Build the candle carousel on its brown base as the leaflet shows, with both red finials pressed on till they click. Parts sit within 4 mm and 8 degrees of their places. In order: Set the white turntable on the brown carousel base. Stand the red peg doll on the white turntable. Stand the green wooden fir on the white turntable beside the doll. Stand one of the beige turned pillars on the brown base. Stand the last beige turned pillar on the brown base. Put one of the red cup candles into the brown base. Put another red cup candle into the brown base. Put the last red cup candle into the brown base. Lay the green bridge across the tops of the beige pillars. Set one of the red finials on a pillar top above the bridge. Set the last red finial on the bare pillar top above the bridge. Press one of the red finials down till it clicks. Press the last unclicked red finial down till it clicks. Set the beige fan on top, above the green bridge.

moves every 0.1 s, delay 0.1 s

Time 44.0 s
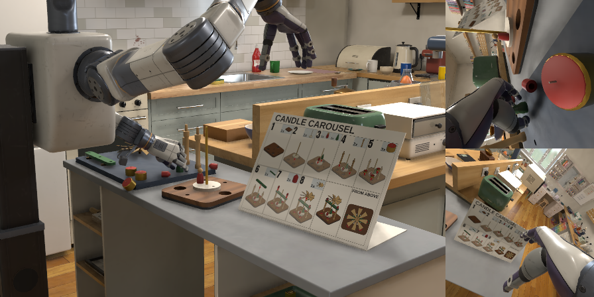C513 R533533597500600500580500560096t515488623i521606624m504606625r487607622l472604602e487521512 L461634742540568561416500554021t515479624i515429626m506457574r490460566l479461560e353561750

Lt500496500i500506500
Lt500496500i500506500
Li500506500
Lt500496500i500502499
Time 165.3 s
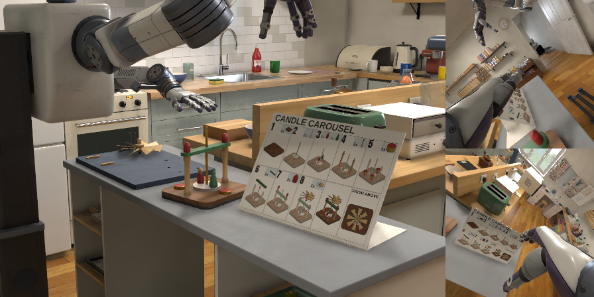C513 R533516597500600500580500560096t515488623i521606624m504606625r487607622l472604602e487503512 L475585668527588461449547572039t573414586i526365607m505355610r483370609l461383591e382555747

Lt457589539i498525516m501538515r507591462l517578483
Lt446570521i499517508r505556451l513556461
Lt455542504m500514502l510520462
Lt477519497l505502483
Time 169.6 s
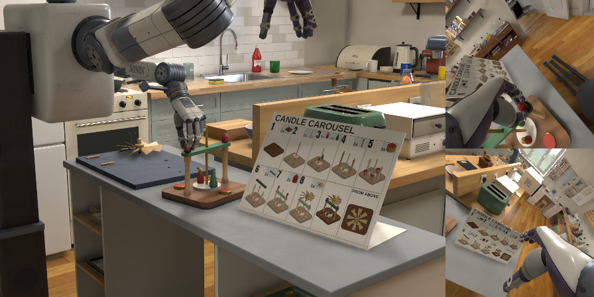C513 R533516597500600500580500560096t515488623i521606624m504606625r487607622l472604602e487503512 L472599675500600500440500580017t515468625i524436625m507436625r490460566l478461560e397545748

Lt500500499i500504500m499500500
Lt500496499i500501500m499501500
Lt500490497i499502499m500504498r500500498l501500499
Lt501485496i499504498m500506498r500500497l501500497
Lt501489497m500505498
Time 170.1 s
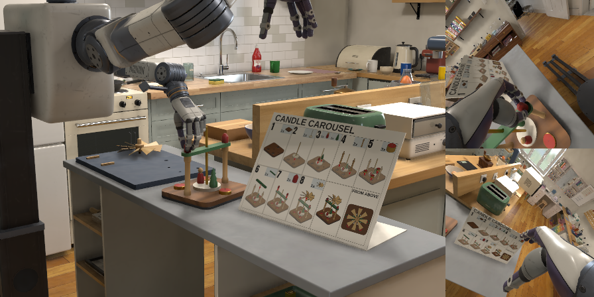C513 R533516597500600500580500560096t515488623i521606624m504606625r487607622l472604602e487503512 L472599675500600500440500580015t515466624i523438625m506436625r490460565l479461559e397545748

Lr500500497l501500497
Lr500500497
Ll501499498
Lr500500497l500500498
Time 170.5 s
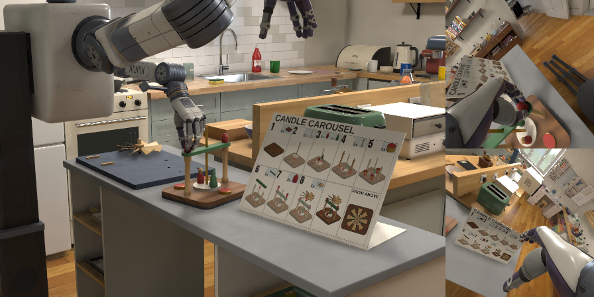C513 R533516597500600500580500560096t515488623i521606624m504606625r487607622l472604602e487503512 L472599675500600500440500580014t515466624i524438625m506436625r490460561l479460555e396545748

Lt501489497m500506498l500500498
L500499500i499505499r500499497l500500498
L500497500l500499498
L500496500r500499498
L500496500
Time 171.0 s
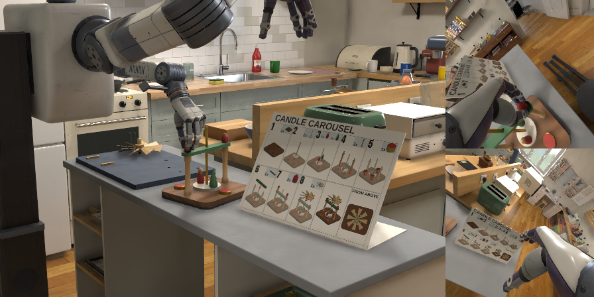C513 R533516597500600500580500560096t515488623i521606624m504606625r487607622l472604602e487503512 L472598675500600500440500580014t515466624i523438625m506436625r490459558l479460553e397545748

Lt501488496r500499499l500499499
hold
hold
L500502500t500494498i500503499m500503498
L500505500t500501500i500501500m500501500r500501500
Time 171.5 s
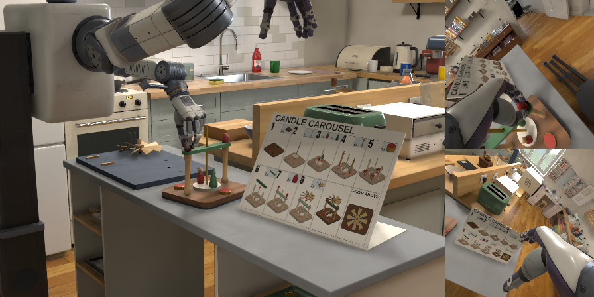C513 R533516597500600500580500560096t515488623i521606624m504606625r487607622l472604602e487503512 L472597675500600500440500580014t515466624i523438625m506436625r490458557l478459551e397545748

Lt500502500i500498500m500498500
Lt500504500i500495500m500496500
L500500500t500510500i500490500m500491500r500500502l500501502
Li500492500r500501504l501502503
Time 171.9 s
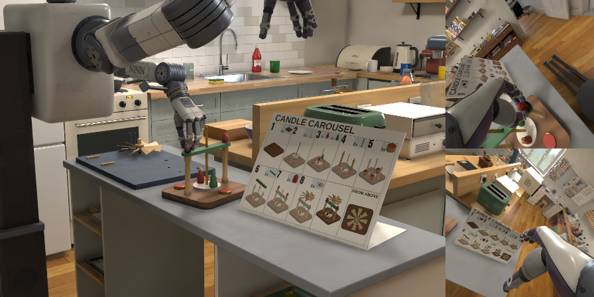C513 R533516597500600500580500560096t515488623i521606624m504606625r487607622l472604602e487503512 L472599675500600500440500580021t515469625i524434625m506433625r490459557l478459551e396545748

Lt500506500i500497500m500497500l501502505
Lm500501500r500500506l500501504
Lr499499504
Lr499499503l500500502
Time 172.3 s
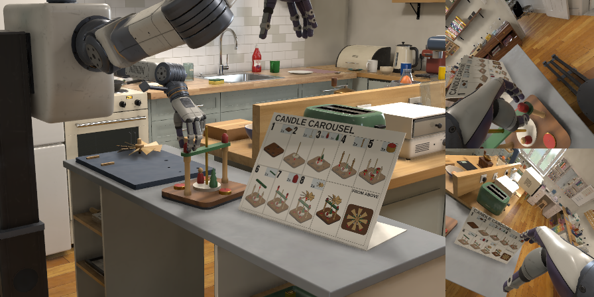C513 R533516597500600500580500560096t515488623i521606624m504606625r487607622l472604602e487503512 L472599675500600500440500580033t515477625i524429625m506429625r491460563l479461557e396545748

Lr500500502
Ll501500502
hold
L500499500t500502500i500498500m500498500r500500501
L500495500l500500501
L500489500t500501500m500499500
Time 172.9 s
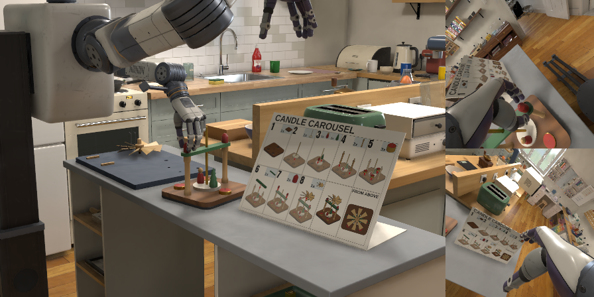C513 R533516597500600500580500560096t515488623i521606624m504606625r487607622l472604602e487503512 L472598675500600500440500580035t515478625i524428625m506428625r490460566l479461559e397545748

L501482501
L504477505e503484503
L510473511e504483503
L517472519e505484502
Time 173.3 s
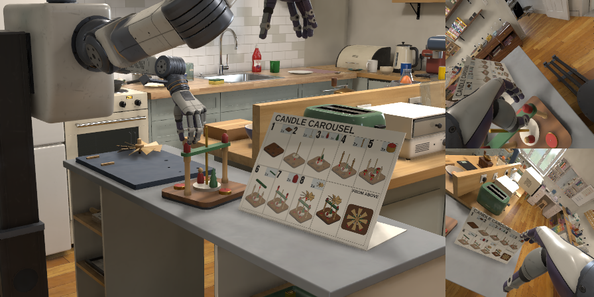C513 R533516597500600500580500560096t515488623i521606624m504606625r487607622l472604602e487503512 L473591677501600500440500580036t515479625i524428625m506428625r490460566l479461560e397540749

L524471527
L529475533
L531482535
L531492535
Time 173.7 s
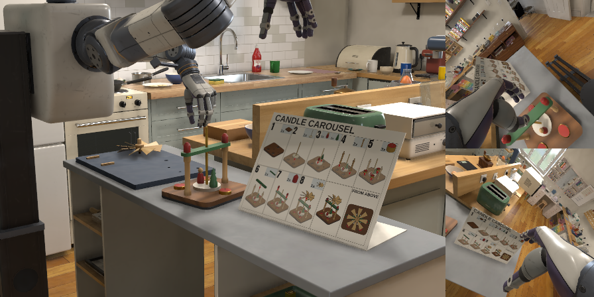C513 R533516597500600500580500560096t515488623i521606624m504606625r487607622l472604602e487503512 L481581686500600500440500580036t515479625i524427625m506428625r490460566l479461560e399536749

L532503535
L531514535e515504493
L530520534
L524522527500499500500
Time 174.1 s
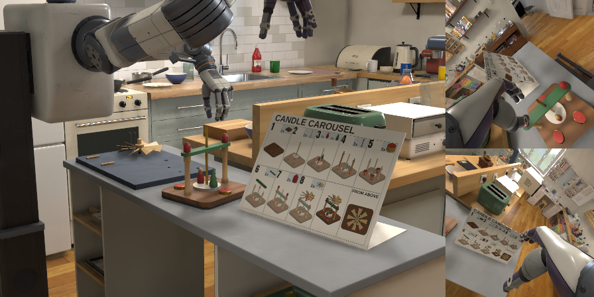C513 R533516597500600500580500560096t515488623i521606624m504606625r487607622l472604602e487503512 L495583701500600500440500580036t515479625i524427625m506428625r490460566l479461560e406537746

L513520515
L505514505
hold
hold
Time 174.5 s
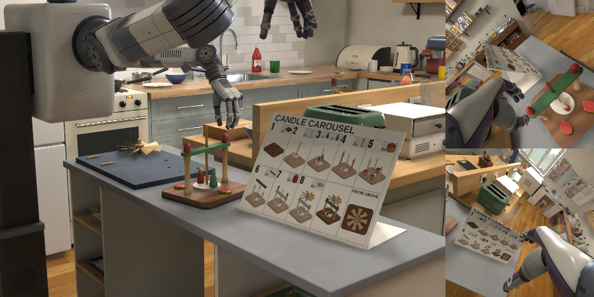C513 R533516597500600500580500560096t515488623i521606624m504606625r487607622l472604602e487503512 L500590707500600499439500580036t515479625i524427625m506428625r490460566l479461560e409540744

hold
hold
L500503500
L500507501
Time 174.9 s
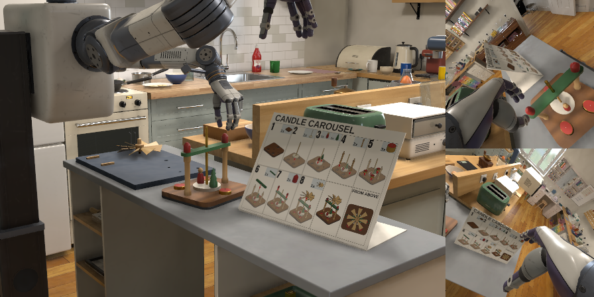C513 R533516597500600500580500560096t515488623i521606624m504606625r487607622l472604602e487503512 L500590707500600500439500580036t515479625i524427625m506428625r490460566l479461560e409540744

L499513501
L499516500
L500517500
L500515500
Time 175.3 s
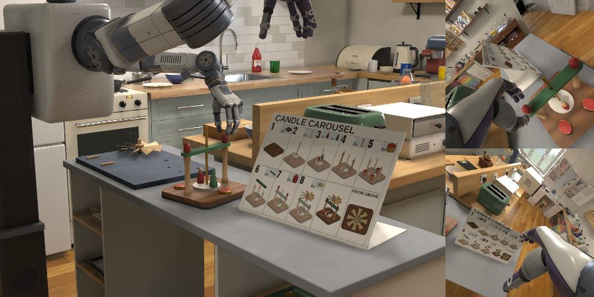C513 R533516597500600500580500560096t515488623i521606624m504606625r487607622l472604602e487503512 L500596707500600500439500580036t515479625i524427625m506428625r490460566l479461560e408543743

L500511500
L500507500
L500503500
hold
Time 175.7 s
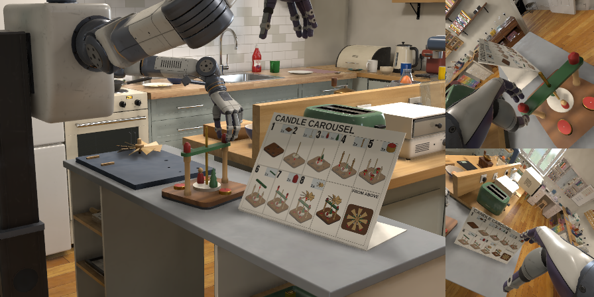C513 R533516597500600500580500560096t515488623i521606624m504606625r487607622l472604602e487503512 L500599707500600500439500579036t515479625i524427625m506428625r490460566l479461560e408545743

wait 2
Lt500494500i500505500m500505500
hold
Lt500494500i500505500m500505500
Lt500495500i500505500m500505500
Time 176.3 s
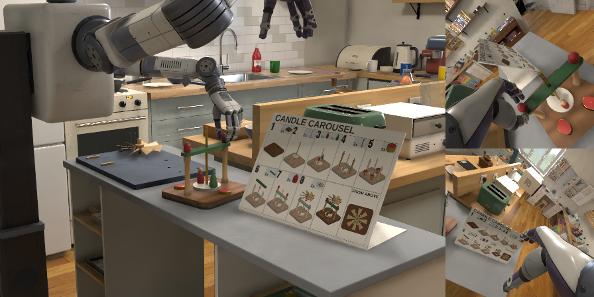C513 R533516597500600500580500560096t515488623i521606624m504606625r487607622l472604602e487503512 L500599707500600500439500579027t515474625i524432625m506432625r490460566l479461560e408545743

Lt500495500i500505500m500505500
Lt500496500i500505500m500505500
Lt500495500i500506500m500506500
Lt500500499i500505500m500501500
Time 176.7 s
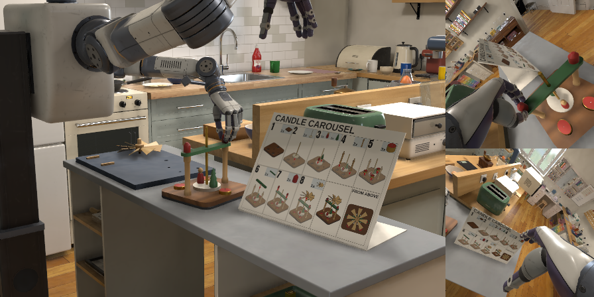C513 R533516597500600500580500560096t515488623i521606624m504606625r487607622l472604602e487503512 L500599707500600500439500579017t515469625i524438626m506437626r490460566l479461560e408545743

hold
Lt500492498i499502499m500503498r500500499l500500499
Lt501486496i499504498m500506497r500500497l500500497
Lt501489498i499502499m500505499l501500497
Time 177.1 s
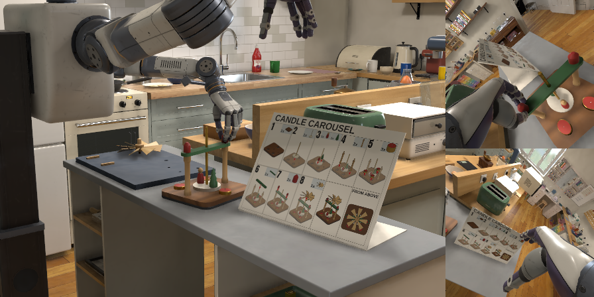C513 R533516597500600500580500560096t515488623i521606624m504606625r487607622l472604602e487503512 L500599707500600500439500579016t515470624i524440626m506438626r490460566l479461560e408545743

Lt501489497i499504498m499506498r500500497
Li499505498r500500497l501499498
Lr500500497l501500498
Lr500500497l500500498
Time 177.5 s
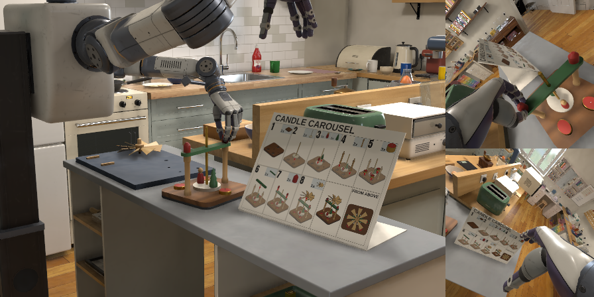C513 R533516597500600500580500560096t515488623i521606624m504606625r487607622l472604602e487503512 L500599707500600500439500579014t515468624i523439625m506439626r490460562l479460556e408545743

Lr500500497l500500498
Lt501488497l500500498
L500497500i499506498m500507497r500499497l500499498
L500495500l500499498
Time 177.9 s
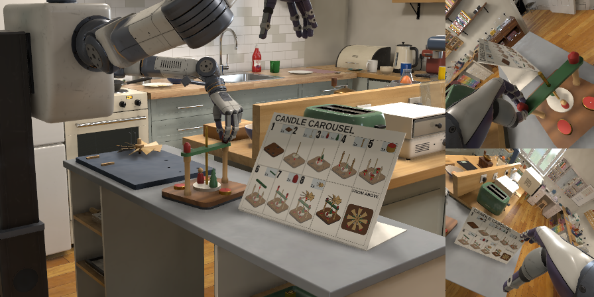C513 R533516597500600500580500560096t515488623i521606624m504606625r487607622l472604602e487503512 L500599707500600500439500580014t515468624i524439625m506439626r491460558l479460553e408545743

hold
Lt501487496r499499499l500499499
hold
Lr499499499
Lt501486496i499507498m500508497r500498499
L500501500t501493498i500503499m500504498r500499500
L500503500t500501500i499500500m499500500r500501500
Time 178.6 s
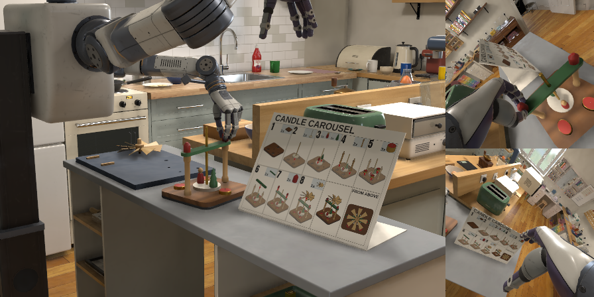C513 R533516597500600500580500560096t515488623i521606624m504606625r487607622l472604602e487503512 L500598707500600500439500579014t515467624i524439625m506439625r490457556l478459551e408545743

L500505500t500502500i500498500m500498500
Lt500504500i500496500m500496500
Lt500508500i500491500m501491500r500501502l500501501
Lt500508500r500501504l501503503
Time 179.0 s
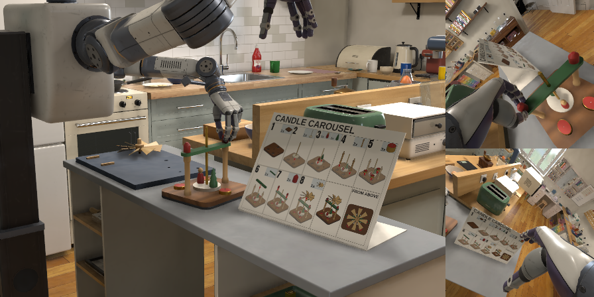C513 R533516597500600500580500560096t515488623i521606624m504606625r487607622l472604602e487503512 L500599707500600500439500579020t515471624i524436625m506436626r490459556l478459551e408545743

Lt500505500l500502505
Lm500499500r500500506l500501503
Ll500500502
Lr500500504l501500502
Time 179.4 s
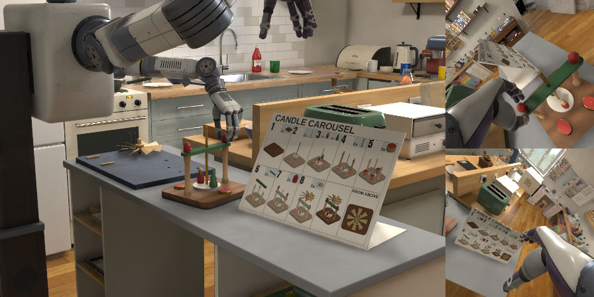C513 R533516597500600500580500560096t515488623i521606624m504606625r487607622l472604602e487503512 L500599707500600500439500579033t515477624i523430625m506429626r490460561l478461555e408545743

hold
Lr500500502l501500502
Ll500500502
L500499500
L500496500
L500491500l500500501
